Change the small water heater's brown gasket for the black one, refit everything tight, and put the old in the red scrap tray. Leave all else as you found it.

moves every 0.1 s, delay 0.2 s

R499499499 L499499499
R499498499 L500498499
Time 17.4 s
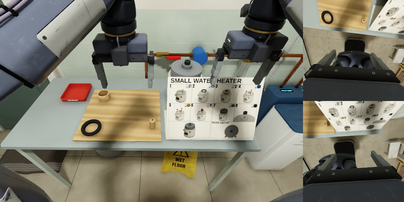C545 R556564334500600500600500501110e577539266 L483565331500600500600500501110e442535271 E499544

R500494499e500494500 L500494499e500494500
R500487499e500487499 L500488499e500487500
R499482498e500481499 L499482498e499481500
R499477498e500479501 L499477498e500479500
R500473499e500479503 L499473499e502479501
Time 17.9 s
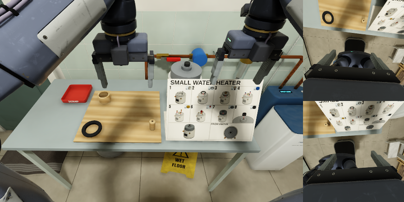C545 R556564334500600500600500501110e577540266 L483565332500600500600500501110e442536272 E499544

R500474500e499479503 L500474499e502479502
R499478499e499479501 L500478499e501479501
R499479498e500479500 L499479499e500479500
R500478498e500479500 L500479499e500479500
R500478499e500479500 L500479499e500479500
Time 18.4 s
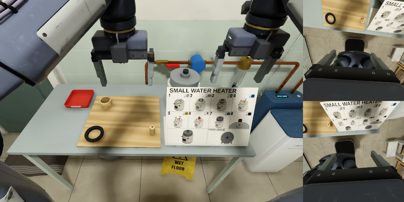C545 R556563334500600500600500501110e576540267 L483563331500600500600500501110e443537272 E499544

R499478499e500479501 L499479499e500479500
R499479499e500479501 L499478498e500479500
R499479499e500479500 L499478498e500479500
R500478499e499479500 L500478499e500479500
R500477499e499479500 L500478499e500479500
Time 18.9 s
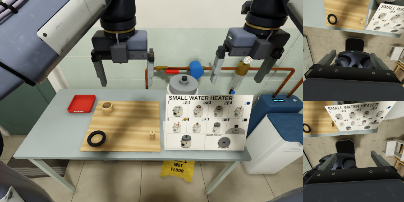C545 R556563334500600500600500501110e576540267 L483563331500600500600500501110e443536272 E499544

R499478498e501479500 L499479499e500479500
R499479498e501480500 L499479498e500479500
R500480499e500480500 L500479498e500480500
R499481499e500480500 L500481499e499480500
R499485499e501480498 L499486499e498479499
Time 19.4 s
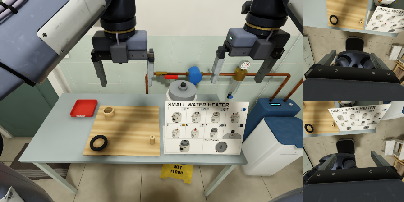C545 R556563334500600500600500501110e576540266 L483563331500600500600500501110e443536272 E499544

R500492499e501487498 L499492499e498487498
hold
hold
hold
R499498498
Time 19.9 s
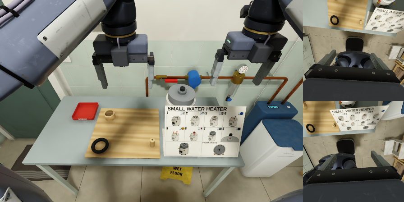C545 R556565334500600500600500501110e577539266 L483565332500600500600500501110e442535271 E499544

hold
B503499500
B512498500
B525495499
B538492498
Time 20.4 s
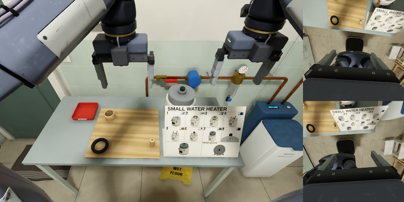C544 R556564334500600500600500501110e577539266 L483565332500600500600500501110e442535272 E499544

B548489498
B554488498
B559487498
B557488497
B553489498
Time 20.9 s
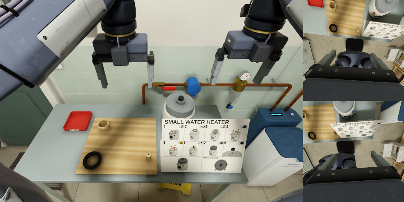C545 R556564334500600500600500501110e576539263 L483565332500600500600500501110e442535268 E499544

B548490498
B536492499
B523495499
B510498499
hold
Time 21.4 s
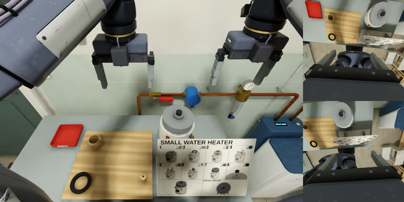C545 R556565333500600500600500501110e576538263 L483565331500600499600500501110e442535269 E499544

hold
hold
hold
hold
hold
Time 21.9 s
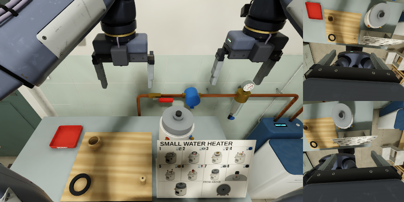C545 R556564334500600500600500501110e577539266 L483565332500600500600500501110e442535271 E499544

hold
E508505
E531517
E559532
E576541
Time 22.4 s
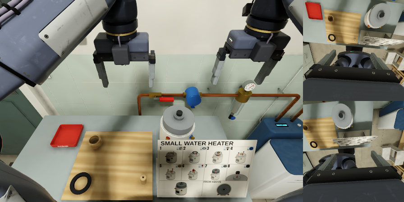C545 R558564333500600500600500499110e577538265 L485565332500600500600500499110e443535273 E500545

E571539
E548526
hold
hold
hold
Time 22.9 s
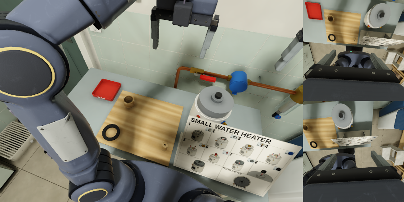C555 R587561311500600500595500467110e584535240 L518562333500600500595500468110e459532290 E519555

hold
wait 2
R498510507500500500460 L490509499
R497521516500500500460 L480519499
R496531524500500500460 L470528499
R496536528 L465534499
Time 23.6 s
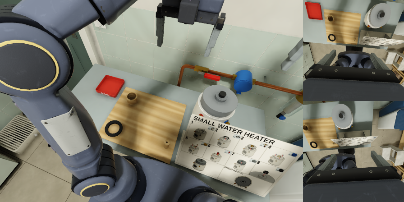C556 R589563311500600500594500466110e584535239 L518563333500600500594500466110e458532291 E520556

R496539529500500500460 L463536498
R496539530501500500466 L463536498
R497540530 L463536498
R497540530 L463536498
R496541531 L463537497
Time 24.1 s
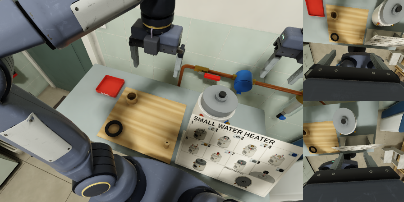C556 R587583326500600499594500466056e586537249 L500582333500600500594500466110e439533285 E520556

R496540531 L463537497
R496539530 L464535497
R497541529 L465534497
R497542528 L471528497
R497542527 L479520497
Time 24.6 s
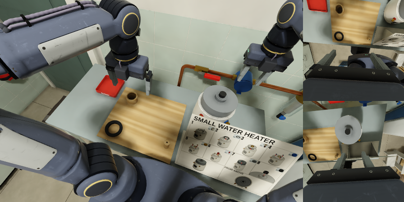C556 R585605343500600500594500466050e589542265 L481602332500600500594500466110e425537277 E520556

R498544524 L489510498
R498543519 L497503499
R499537511e505515518
R500526503e505510510
R500514499e503505504
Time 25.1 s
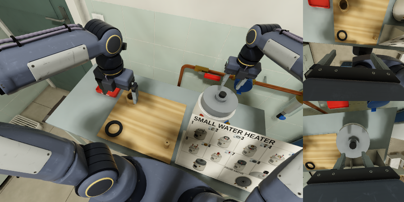C556 R584629357500600500594500466050e590552281 L471612331500600500594500466110e421539273 E520556

hold
hold
R500499499 L500499499
hold
hold
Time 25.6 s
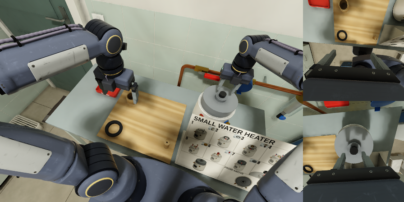C556 R584636358500600500594500466050e591554284 L471612331500600500594500466110e421539273 E520556

hold
R500499498 L500499498
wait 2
R500499499
hold
R500504500
R501514500
R502521500
R501522500
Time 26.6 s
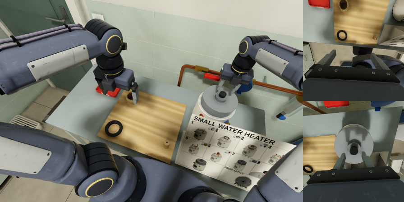C556 R584638359500600500594500466050e591554284 L471612331500600500594500466110e421539273 E520556

R500515499
R500508499
R500502499
hold
hold
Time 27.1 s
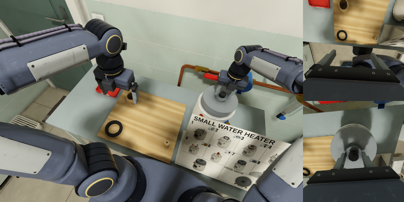C556 R584646359500600500594500466050e592557287 L471612331500600500594500466110e421539273 E520556

R500499499500500499467
hold
hold
hold
hold
hold
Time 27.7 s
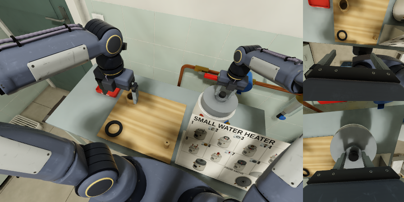C556 R585646359501600500594499466050e592557287 L471612331500600500594500466110e421539273 E520556

hold
hold
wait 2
R500489499
R498480499
R491477499
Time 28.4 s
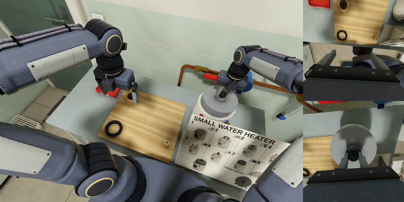C556 R584645359500600500594500466031e592557286 L471612331500600500594500466110e420539273 E520556

R482482499
R468492499
R454502499
R448510499
R446514500500500501500
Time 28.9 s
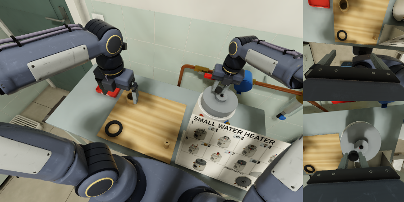C556 R571639359501600500594499466031e586553287 L471612331500600500594500466110e421539273 E520556

R449519499
R451522499e481509518 L500499499
R451527499e479512520
R454530499e477514521
R458534499
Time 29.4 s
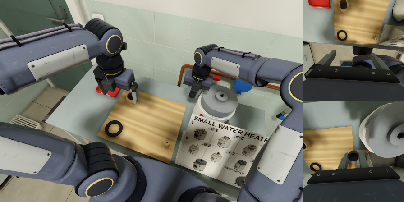C556 R546648359500600500594500466031e577556294 L471611331500600500594500466110e421539273 E520556

R460537499
R462538499
R463538499
R464540499
R465541500
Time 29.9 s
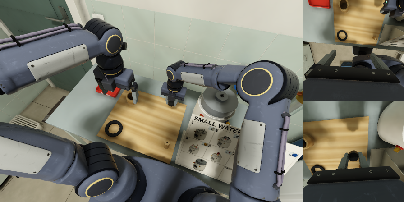C556 R521671359500600499594500466031e560568307 L471611331500600500594500466110e421539273 E520556

R466543499
R469543499
R479540499e480532512
R488535499e488528509
R495524499e493520506
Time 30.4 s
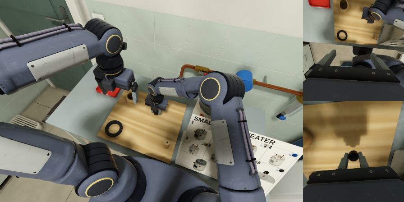C556 R505692359500600499594499466031e547581314 L471611331500600500594500466110e421539273 E520556

R499513499
R500506499
hold
hold
R501500499500500500519
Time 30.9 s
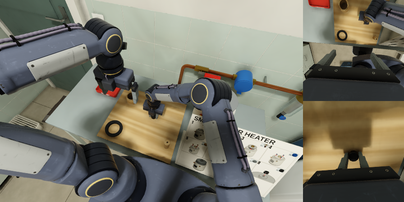C556 R503701359500600500594500466031e543590317 L472611331500600500594500466110e421539273 E520556

hold
hold
hold
hold
hold
R500497499
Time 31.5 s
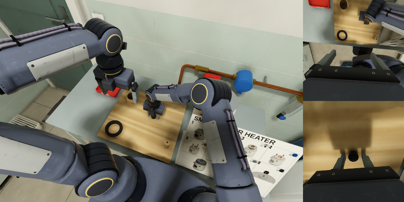C556 R503702359500600500594500466050e543590317 L472611331500600500594500466110e421539273 E520556

R500487499
R501476499500500500528
R508465499
R516459498
R524456499
R529457499
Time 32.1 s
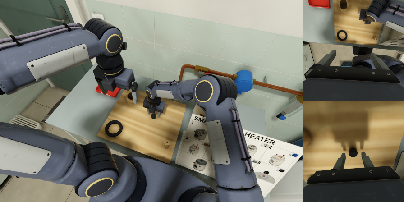C556 R504692359500600500594500466050e545583315 L472611331500600500594500466110e421539273 E520556

R533457499
R534458498e530475484
R535459498e530477483
R536460499e527479482
R536460499e525481481
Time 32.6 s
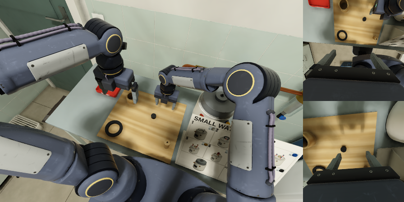C556 R519669359500600500594500466078e559567307 L471611331500600500594500466110e421539273 E520556

R537462498
R539465498
R541466499
R543470499
R546473499
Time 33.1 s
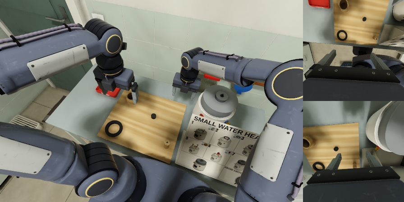C556 R542647359500600500594500466078e575555294 L471611331500600500594500466110e421539273 E520556

R547478498
R549481498
R551484499
R551488499
R542497498
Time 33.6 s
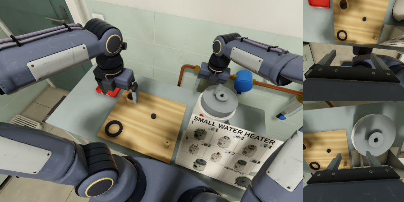C556 R567634359500600500594500466078e585552285 L471611331500600500594500466110e421539273 E520556

R533505499
R518513499
R507518499e507507504
R501513499
hold
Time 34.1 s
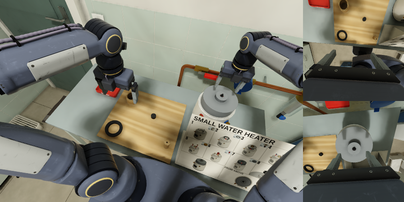C556 R584635359500600500594500466078e590554284 L471611331500600500594500466110e420539273 E520556

hold
hold
R500511498
R500524498
R500527499
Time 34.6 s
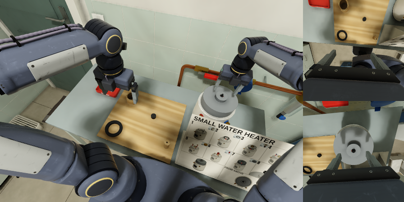C556 R584639359500600500594500466078e591555285 L471612331500600500594500466110e421539273 E520556

R500523499
R499514499
R499506499
hold
hold
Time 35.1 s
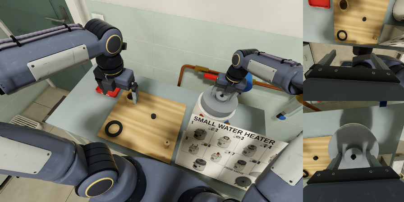C556 R584651359500600500594500465078e592559288 L471611331500600500594500466110e420539273 E520556

R500499499500500500465
hold
hold
hold
hold
hold
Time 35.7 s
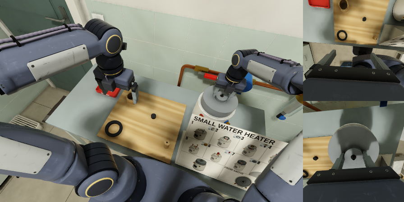C556 R584651359500600499594500465055e592559288 L471612331500600500594500466110e420539273 E520556

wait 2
R500490499
R500479499
R500471499
R500467499
R500460499
